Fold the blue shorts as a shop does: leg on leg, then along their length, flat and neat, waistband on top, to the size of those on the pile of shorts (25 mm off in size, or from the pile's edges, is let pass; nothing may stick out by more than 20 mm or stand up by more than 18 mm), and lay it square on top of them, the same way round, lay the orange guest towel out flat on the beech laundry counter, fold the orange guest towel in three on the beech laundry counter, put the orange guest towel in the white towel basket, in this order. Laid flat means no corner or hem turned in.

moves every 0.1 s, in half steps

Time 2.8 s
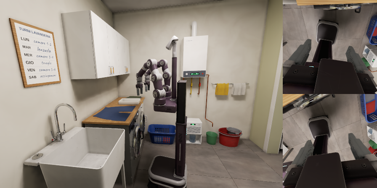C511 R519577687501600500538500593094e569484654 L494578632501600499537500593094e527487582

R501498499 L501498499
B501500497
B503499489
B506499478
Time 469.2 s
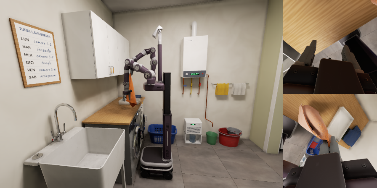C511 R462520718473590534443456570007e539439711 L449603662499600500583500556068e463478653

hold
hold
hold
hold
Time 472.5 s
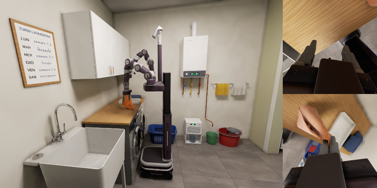C511 R444547724472589535443455569007e512445708 L449603662499600500583500556068e464478652

R447552520
R446552519
R444552520502500504500
R446552519
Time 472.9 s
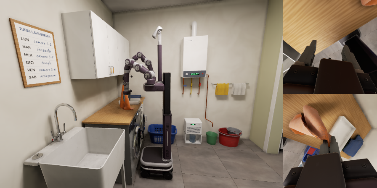C511 R433558729472589536443455569007e496452708 L449603662499600500583500556068e464478652

R447550520502498504500
R449550518
R453548517
R456546517503500503500
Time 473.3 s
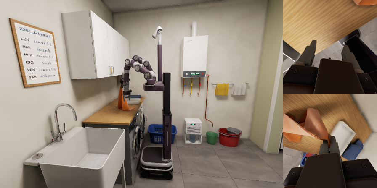C511 R422569733471589536443454568007e484462710 L449603662499600500583500556068e464478652

R458544514503500505500
R458542514503498505500
R461542514503498505500
R460544515504498504500
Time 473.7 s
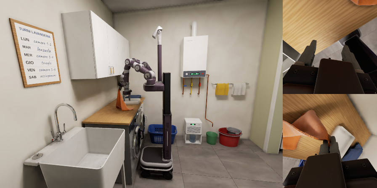C511 R414579736469587537444451567007e475472712 L449603662499600500583500556068e464478652

R460544515506498505500
R458544514506498505500
R458544514503498505500
R460544515503498505500
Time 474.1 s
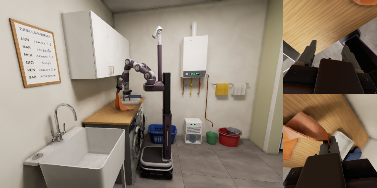C511 R405590739467586539444448565007e468484713 L449603662499600500583500556068e464478652

R461544514503498505500
R461544514506498505500
R461540514506498505500
R462540512503498505500
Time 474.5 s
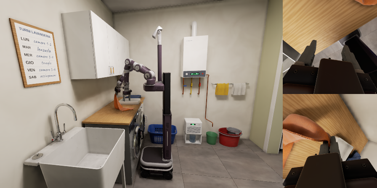C511 R396599742464584542445445563007e463496714 L449603662499600500583500556068e464478652

R465538512503498505500
R468536512504498504500
R469532510506498505500
R469530510505498507500
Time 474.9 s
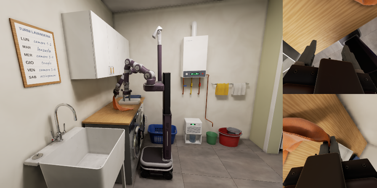C511 R390608745462582543446442561007e459508715 L449603662499600500583500556068e464478652

R474528509503498505500
R476524508504498504500
R481520507504498504500
R483516504503498505500
